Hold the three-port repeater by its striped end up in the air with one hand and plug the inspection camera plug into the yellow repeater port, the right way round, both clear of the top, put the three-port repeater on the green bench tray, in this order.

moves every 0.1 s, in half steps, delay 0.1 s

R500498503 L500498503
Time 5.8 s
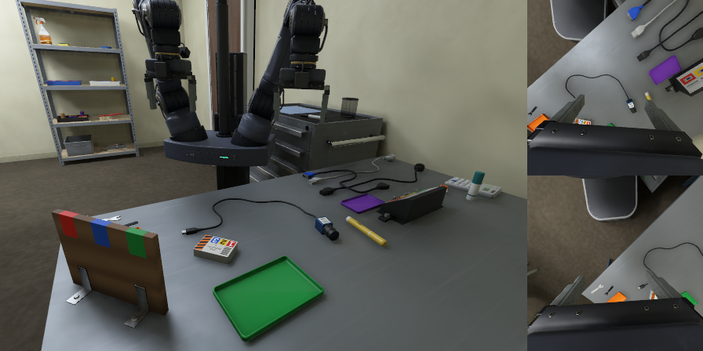C522 R436529441500600500598500482110e402455510 L524532426500600500598500482110e529456503

R500502500500502500500 L498500501500502500500
R502508493498504501460 L496502498500504497466
R506518482496510501460 L494504492502510496500
R512528470494518499460 L490508487503516495500
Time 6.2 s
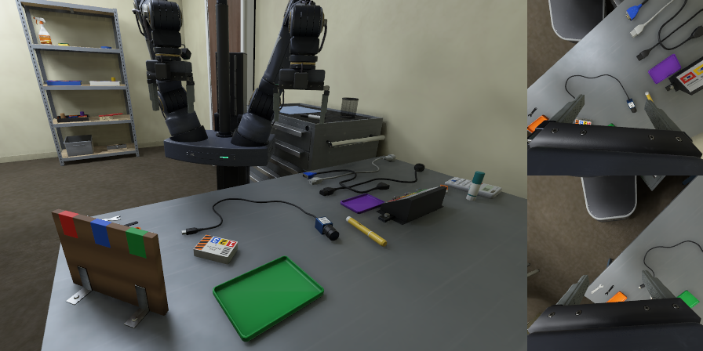C522 R437530439500600499598500480089e403455509 L524532426501600500598499480110e529456502

R516540459493524501460 L488512482505524491500
R520550448491530502460 L486516476506528488500
R522554444490532500472 L483518472506530488500
R522554444490532500500 L485516471506532488500
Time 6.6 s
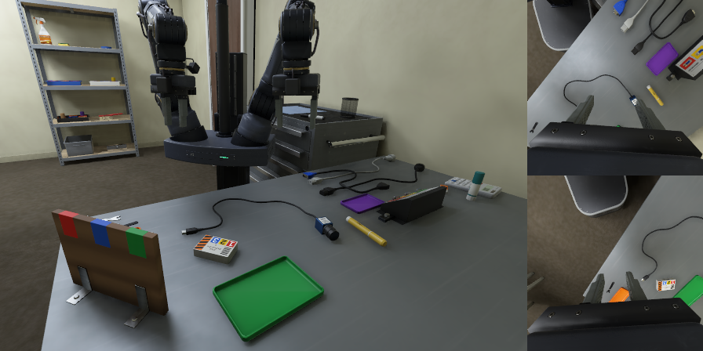C522 R441540429498600494592500462031e409459503 L522536421508600503593494463076e527458496

R522554444490532500500 L485516474506532488500
R523552446490532500500 L485516474506530488500
R522554444490532500500 L485516471506530488500
R522554444488532501500 L485518471506532488500
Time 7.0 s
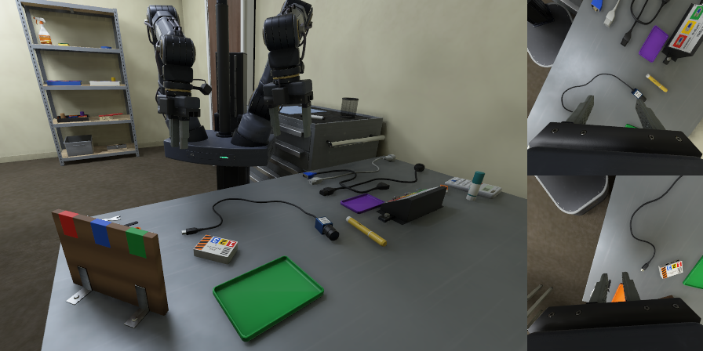C522 R446552417496599489580497441025e418467493 L519540414518598505580488442076e524461487

R522554444490534503500 L483518472506532488500
R523552446490532500500 L483516472506530488500
R521554445490532500500 L485514471506530488500
R519554444490532500500 L485516471506530488500
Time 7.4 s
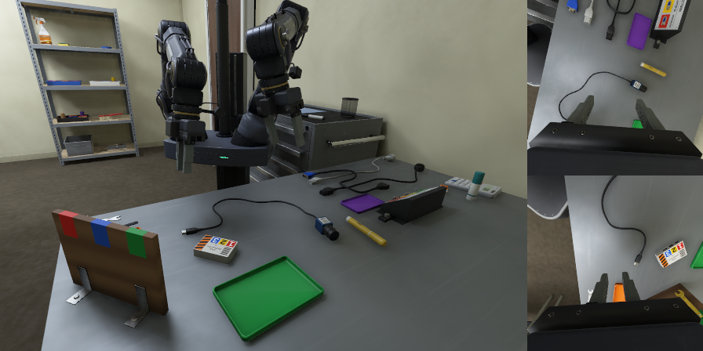C522 R451564404491598484564493423025e428479484 L516544408528596504563485424076e520465479

R522554444490532500500 L486516473507530489500
R522554444488532501500 L485514474505528491500
R519548450491530502500 L487510480504524492500
R516542456491526502500 L490508485502518493500
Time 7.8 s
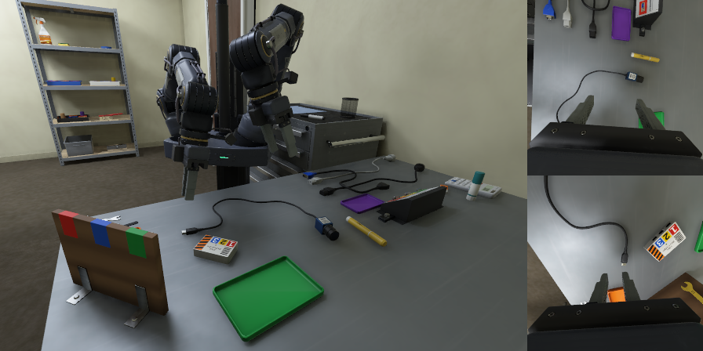C522 R456576392485597480543488411025e436496476 L513547401536593502544485412076e515469472

R511530469493518501500 L494504492501510494500
R506518482494512499500 L496500498500504497500
R502508493497506500500
hold
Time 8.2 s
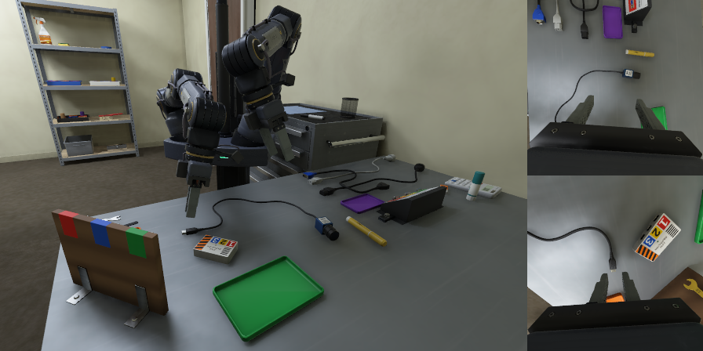C522 R458582385482596478532485406025e439514470 L512548399539592501538485409076e513470470

hold
hold
hold
hold
R497496505 L498496504
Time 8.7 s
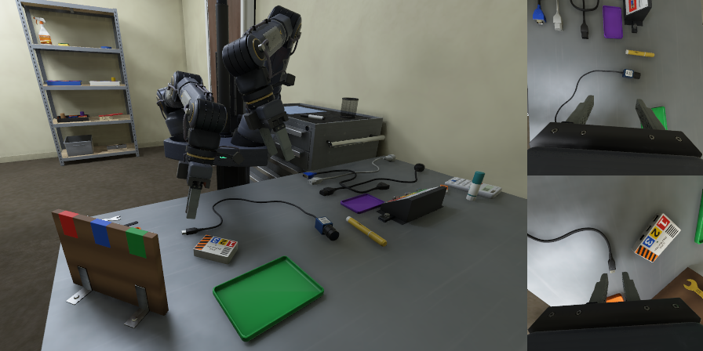C522 R458582385482596478532485406025e439515470 L512548400539592501538485409076e513470470

L497496505
hold
R498498504
hold
R498498504
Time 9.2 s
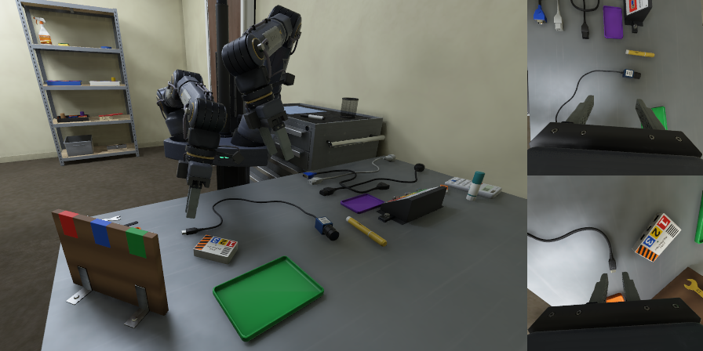C522 R458582385482596478532485406025e439514470 L512548400539592500538484409076e513470471

R498504504
R498512504
R500524503
R500534503 L498498501
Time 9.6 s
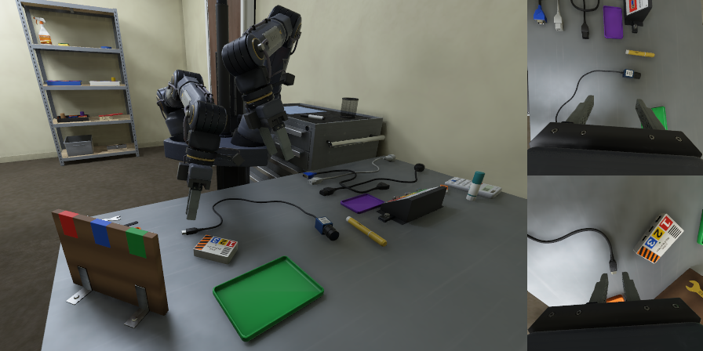C522 R458584385482596478532485406025e439514470 L512548400539592501538485409076e513470471

R500538503
R500534503
R500522503
R498512504
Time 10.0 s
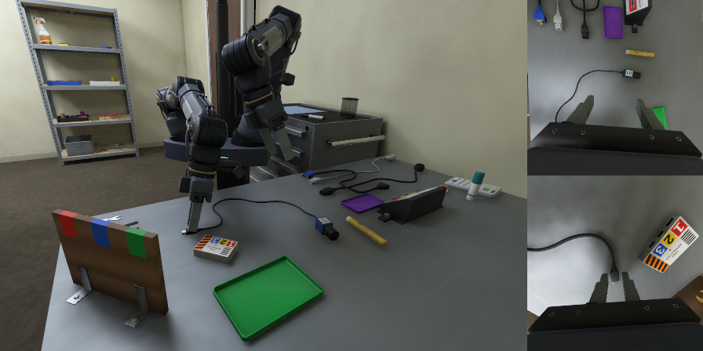C522 R459592385482596478532485406025e440519470 L512548400539592501538485409076e513470470

hold
hold
R497498502500500500475
hold
hold
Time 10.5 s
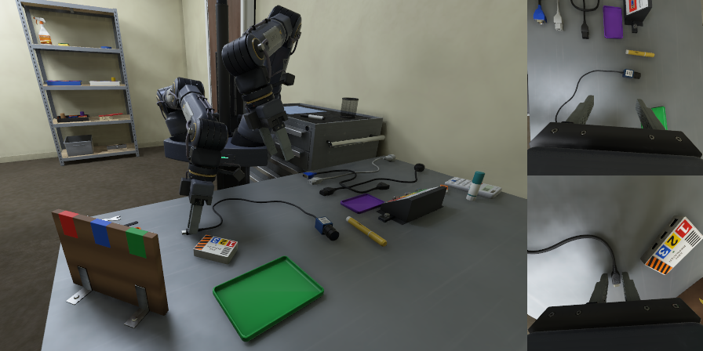C522 R458593385482596478532485406025e440520469 L512548400539592501538485409076e513470470

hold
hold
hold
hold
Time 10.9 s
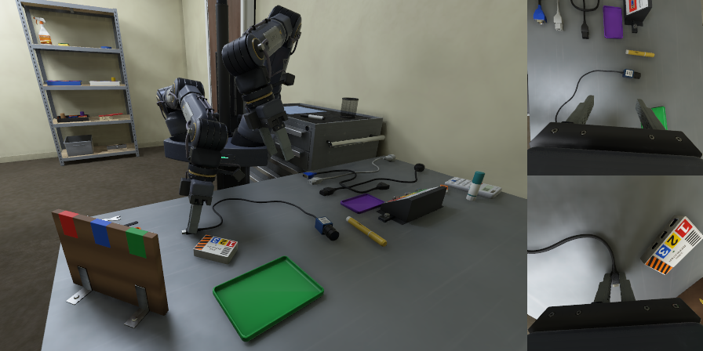C522 R458593385482596479532485406014e440520469 L512548400539592501538485409076e513470470

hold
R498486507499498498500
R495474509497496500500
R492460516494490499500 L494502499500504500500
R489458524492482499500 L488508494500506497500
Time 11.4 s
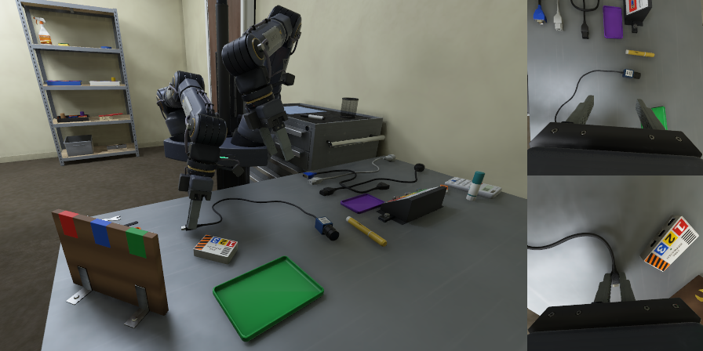C522 R458589386482596477534484407014e440515470 L511548400539592500538485409076e513470470

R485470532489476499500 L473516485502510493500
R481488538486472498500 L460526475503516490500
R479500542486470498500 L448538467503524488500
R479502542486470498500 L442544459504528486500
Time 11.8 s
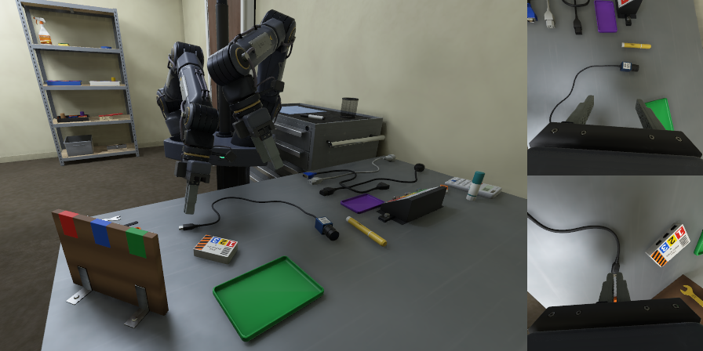C522 R455585393489593465550475417000e439494478 L505553395543590498528485405076e509474466

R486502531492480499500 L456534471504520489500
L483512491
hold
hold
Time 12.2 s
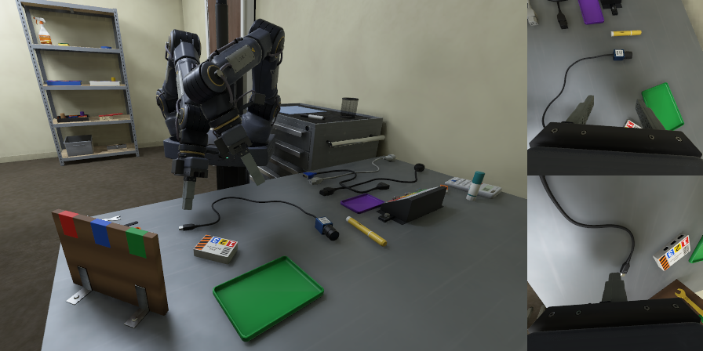C522 R453585398494591459560471425000e437486483 L498559390549587495516486402076e501481460

R500500500503504500527 L506492508500500500500
R499502496504508499500 L517484515
R503504490510514500500 L534472524
R506506485516522500500 L545464531
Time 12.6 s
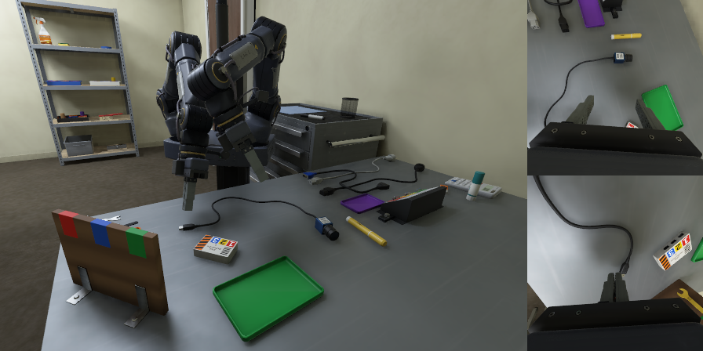C522 R453586397492592462556473422009e437487482 L501557392549587495515486402076e502479461

R508506481517526499500 L540468527
R508508481519526498500 L525480519
R506508482519528498500 L510488510
R506508482517526499500
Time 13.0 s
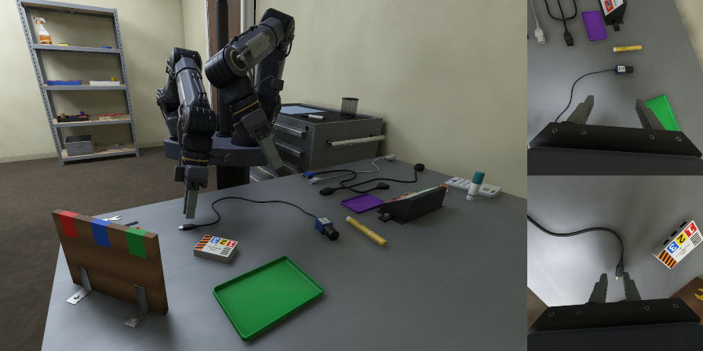C522 R455587392487597477540484410027e438499475 L508551396548587495516485402076e508473467

R506506485514520499500 L498498504
R504508492510514500500
R502514499506508501500
R500522503
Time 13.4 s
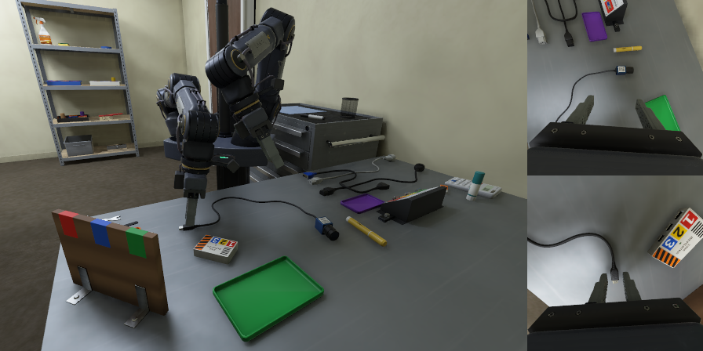C522 R456590389485598489527493404027e437517469 L508551397549587495516486402076e508472468

R498520501
R498514501
hold
hold
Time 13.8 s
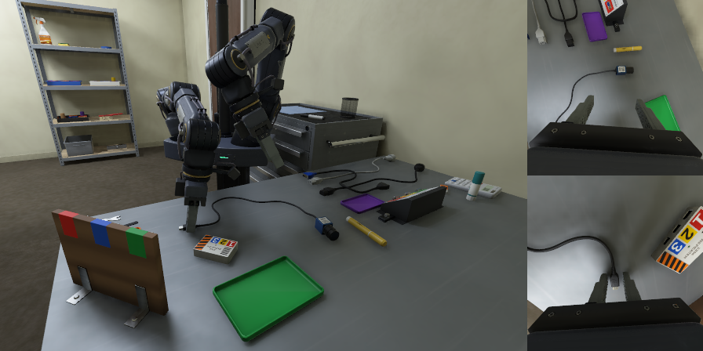C522 R456594389484598490526494404027e437523468 L508551397549587495516486402076e508472468

R498500504499500498473
hold
R498502504
hold
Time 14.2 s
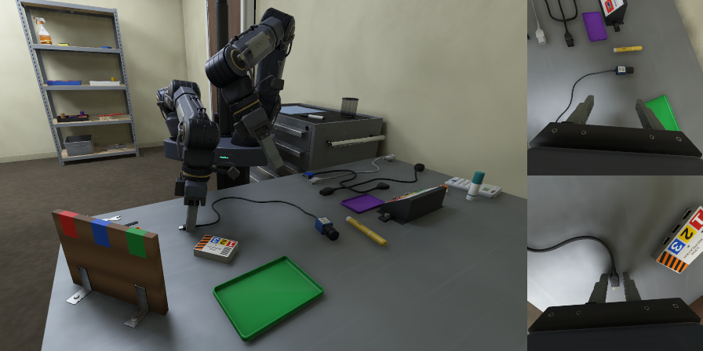C522 R456593389485598489526493404027e437521468 L508551397549587495516486402076e508472467

hold
hold
hold
hold
R497486502498498501500
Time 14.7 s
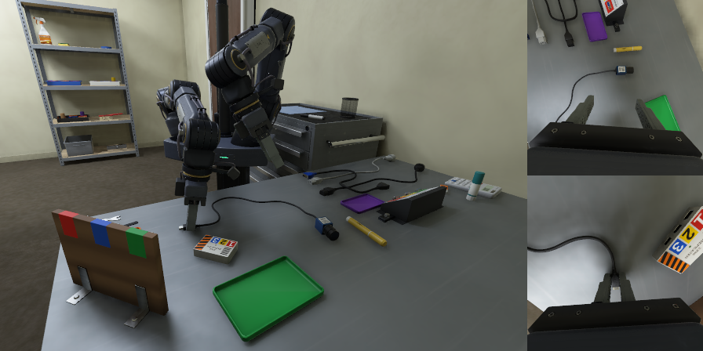C522 R456594390485598490526494404015e437522468 L508551397549587495516486402076e508473467

R497470505496494501500
R494454512494488502500
R493450521490480503500
R491468525487474506500
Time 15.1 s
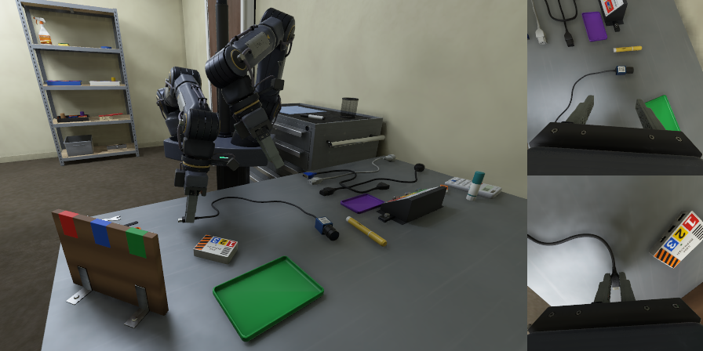C522 R456587391484598485533491406014e438512470 L508551397549587495516486402076e508472467

R490484529485468507500
R488492530487468506500
R488492530485468504500 L498498501
R491492530484468505500 L492504496502502499500
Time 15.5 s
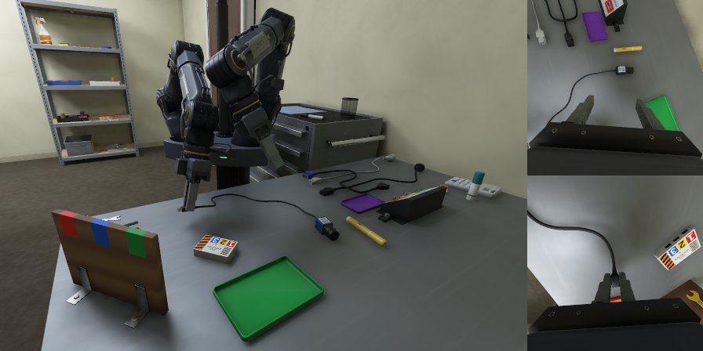C522 R454584396486595471554483417014e439494478 L508551397549587495516486402076e508472467

R491492530485468507500 L483510491500506497500
R491494530485468507500 L465524479501512494500
R491494530485468507500 L451536467502516493500
R492492529485468507500 L438548457504520492500
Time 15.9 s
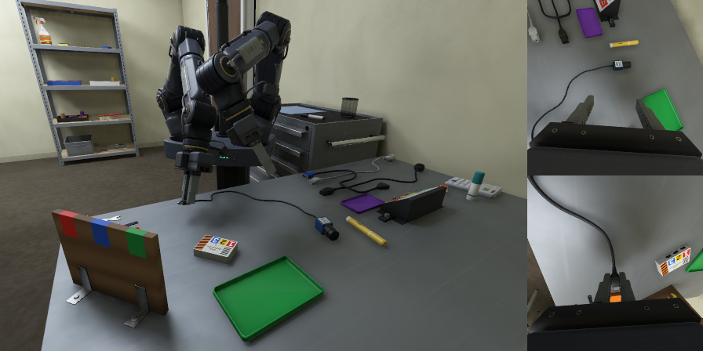C522 R452583403490590457573477436014e439482486 L503555393551586493509487401076e505475465

R492492529487468506500 L429552452505524491500
R492492532484466505500 L423558448505526491500
R492492532484466505500 L425556450503526490500
R492492532485468507500 L426556451503526490500
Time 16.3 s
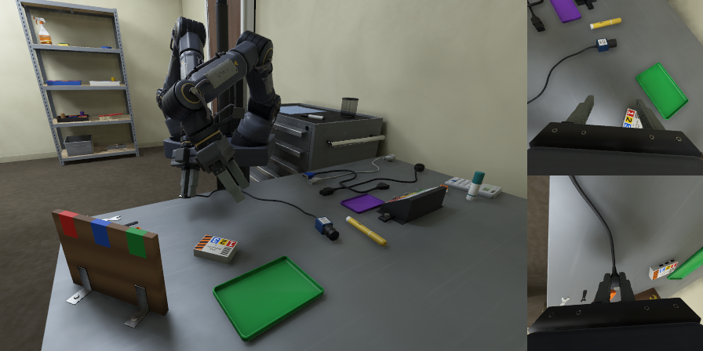C522 R451581409499584445588475459015e439476493 L488567382555583488491491401076e493489455

R492492529485468507500 L428554450504526489500
R494494531485468504500 L437548456504522492500
R495494532485468504500 L449540464502518493500
R496492531487472506500 L466524476500512497500
